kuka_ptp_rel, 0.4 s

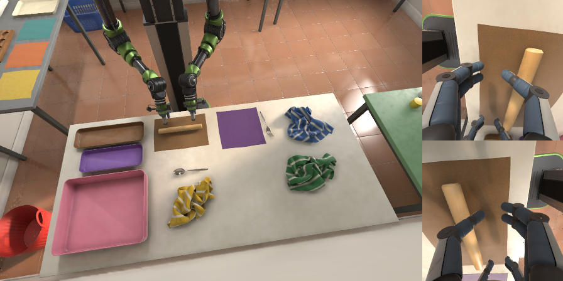R joints -33 -18 100 -27 -51 -136, 368 -78 36, 0 0 -100, -100 0 0, 27, tips 0 -22 145, 12 23 146, -12 23 146. L joints -33 -18 102 -27 -51 -136, 363 83 38, 0 1 -100, 100 0 0, 30, tips 0 24 145, 12 -24 147, -12 -24 147. Torso joints 765. Base. Camera 1044 117 1057, -44 5 -90, 13 99 -1

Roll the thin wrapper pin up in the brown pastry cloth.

R: PTP_REL {A1 -0.17, A2 -0.08, A3 -1.09, A4 -0.58, A5 0.96, A6 0.93}
R: GRIP(30.3)
R: SET_thumb({thumb_x 0.0, thumb_y 0.0, thumb_z -0.6})
R: SET_index({index_x 0.0, index_y 0.4, index_z -0.4})
R: SET_middle({middle_x 0.0, middle_y 0.4, middle_z -0.4})
L: PTP_REL {A1 -0.79, A2 0.41, A3 -1.60, A4 -0.96, A5 0.68, A6 1.67}
L: GRIP(30.4)
